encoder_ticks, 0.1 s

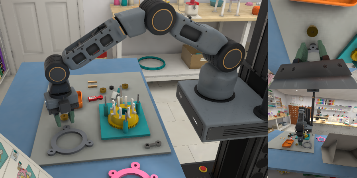R joints -9 55 65 0 60 81, 636 94 40, -1 0 -100, -95 -32 1, 33. Torso joints 510. Base. Camera 529 799 573, -15 -84 -52, -99 16 3
1942,2669,2793,2047,2735,2966,33,510,0,0,2048

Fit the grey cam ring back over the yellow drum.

1942,2684,2795,2047,2719,2966,33,510,0,0,2048
